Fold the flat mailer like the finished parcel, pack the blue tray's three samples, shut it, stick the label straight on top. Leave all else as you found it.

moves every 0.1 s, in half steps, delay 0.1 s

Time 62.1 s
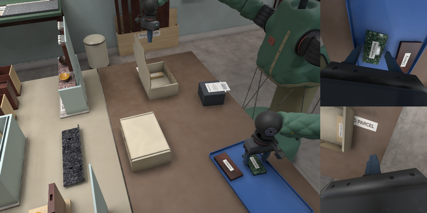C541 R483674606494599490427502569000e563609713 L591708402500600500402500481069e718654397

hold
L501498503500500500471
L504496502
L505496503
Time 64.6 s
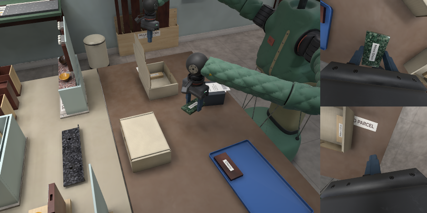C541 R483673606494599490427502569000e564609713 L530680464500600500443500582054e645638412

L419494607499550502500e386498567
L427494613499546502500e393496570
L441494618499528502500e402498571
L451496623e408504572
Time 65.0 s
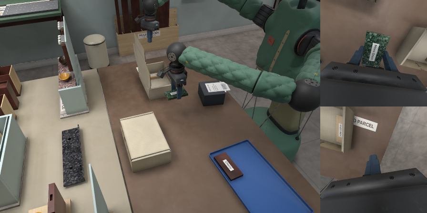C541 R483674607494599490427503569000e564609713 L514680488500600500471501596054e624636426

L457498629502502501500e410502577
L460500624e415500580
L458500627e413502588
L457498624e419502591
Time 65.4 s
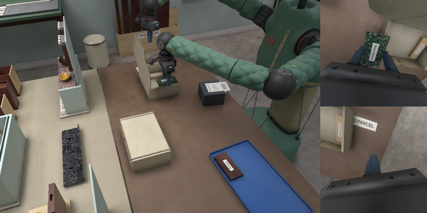C541 R483674607494599490427503569000e564609713 L504681516500600500472500596054e607635442

L460500624
L461510622
L467542602e438528585
L473578581e450544569
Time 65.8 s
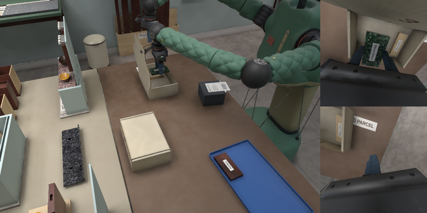C541 R483674607494599490427503569000e564609713 L495685542500600500471500596054e593636460

L488604541e468562540
L498618512e482574518
L503584495e488554510
L503544495
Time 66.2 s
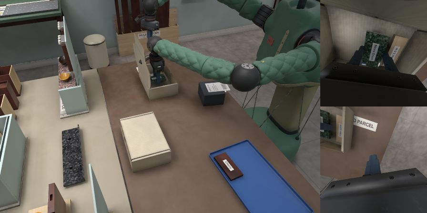C541 R483674606494599490427503569000e564608713 L493708547500600500471500596054e589647464

L503514499
L504508500
hold
L502500496
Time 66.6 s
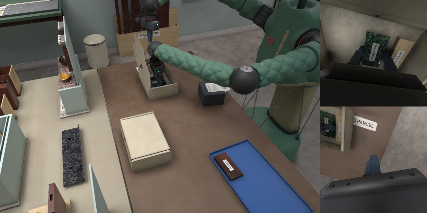C541 R483674607494599490427503569000e564609713 L493710547500600500471500596054e589648464

L502500496500500500500
hold
L501500498500500500510
L501500498500500500507
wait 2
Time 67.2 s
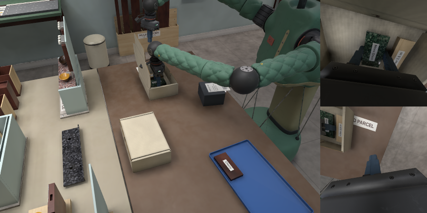C541 R483674607494599490427503569000e564609713 L493710547500600500472500596061e589648464

L503498499
L503484499
L503464499
L503432499
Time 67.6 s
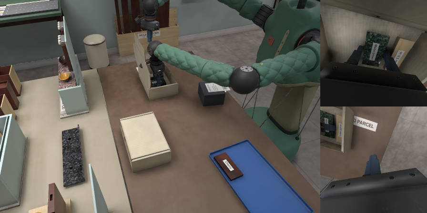C541 R483674607494599490427503569000e564609713 L493707547500600500472500596061e589647464

L505408496e496464512
L509390478e504454500
L518392453e516458482
L531426415e539476448
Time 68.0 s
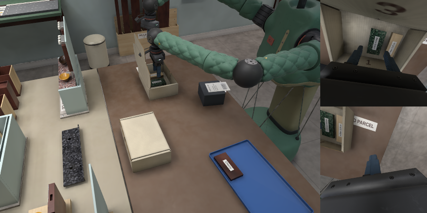C541 R483674607494599490427503569000e564608713 L495686542500600500471500596061e592636461

L541462386e551496428
L547484371e561508419
L547492371500502500515e560514423
L545494375500508500500e562514429
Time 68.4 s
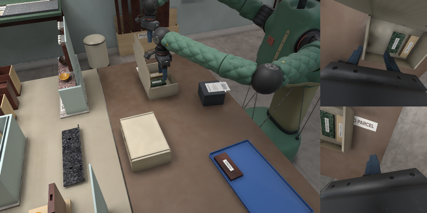C541 R483674606494599490427503569000e564609713 L504681516499600500472500596061e607635442

L548496374501518498500e565512432
L550498370501532498500e568516434
L552496369500544500500e572520436
L555498373500548500500e571520442
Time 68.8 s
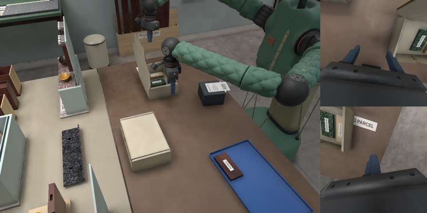C541 R483674607494599490427503569000e564609714 L514681489500600500494500600076e624637426

L560500373498550499500e573518446
L561500379498548499500e573520450
L566500379500550500500e580520451
L567502384500550500500e579516458
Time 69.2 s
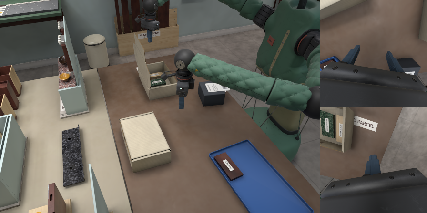C541 R483674606494599490427503569000e564609713 L527682462500600500530500595076e644640413

L571502381498550499500e579520460
L573502382498550499500e579518465
L571504386500550500500e579514469
L571504386500550500500e575518474
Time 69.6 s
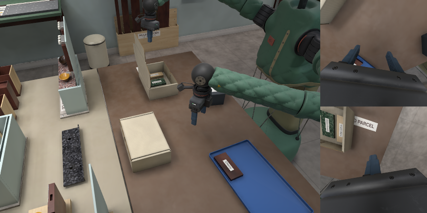C541 R483674606494599490427503569000e564609713 L542683436499600500564500577076e665643404

L570506388498548499500e570520478
L569512389498548499500e570514483
L570520392500548500500
L564540400500538500500
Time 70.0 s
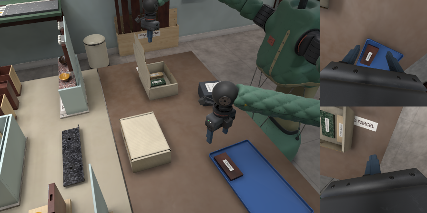C541 R483674606494599490427503569000e564609713 L558686411500600500587500549076e683647399

L553560415498524499500
L532546451498512499500
L513518484
L501500503
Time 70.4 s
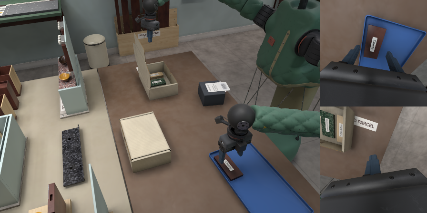C541 R483673606494599490427502569000e564609713 L565696399500600500592500539076e692650397

hold
hold
hold
L523514512
